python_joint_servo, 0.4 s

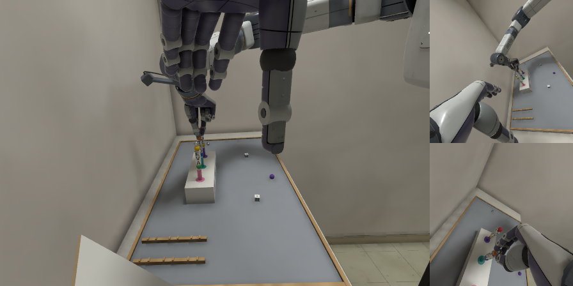R joints 83 32 -99 83 70 -110 155, 563 -261 188, 0 0 -100, -24 -97 0, 1, tips 13 39 124, 25 55 126, 5 56 125, -10 43 56, -22 42 51. L joints 42 49 -24 120 88 -75 -15, 479 151 363, 11 -23 -97, -40 88 -26, 96, tips 15 12 123, 21 -106 124, 4 -106 125, -13 -107 122, -28 -104 102. Torso joints 851. Base. Camera 493 349 408, 3 -92 -39, -100 -1 -7
right.servo_j([1.445, 0.558, -1.732, 1.447, 1.224, -1.922, 2.703])
right.gripper.move(0.001)
right.move_thumb(0.013, 0.039, 0.124)
right.move_index(0.025, 0.055, 0.126)
right.move_middle(0.005, 0.056, 0.125)
right.move_ring(-0.010, 0.043, 0.056)
right.move_little(-0.022, 0.042, 0.051)
left.servo_j([0.739, 0.858, -0.417, 2.088, 1.538, -1.312, -0.263])
left.gripper.move(0.096)
left.move_thumb(0.015, 0.012, 0.123)
left.move_index(0.021, -0.106, 0.124)
left.move_middle(0.004, -0.106, 0.125)
left.move_ring(-0.013, -0.107, 0.122)
left.move_little(-0.028, -0.104, 0.102)
torso.move(0.851)
base.move(0.000, 0.000, 0.000)

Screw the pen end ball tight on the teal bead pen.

right.servo_j([1.507, 0.583, -1.826, 1.532, 1.202, -1.838, 2.609])
right.gripper.move(0.012)
right.move_thumb(0.015, 0.032, 0.124)
right.move_index(0.024, 0.062, 0.126)
right.move_middle(0.007, 0.063, 0.125)
right.move_ring(-0.010, 0.041, 0.063)
right.move_little(-0.021, 0.040, 0.057)
left.servo_j([0.742, 0.858, -0.417, 2.090, 1.539, -1.315, -0.260])
torso.move(0.850)
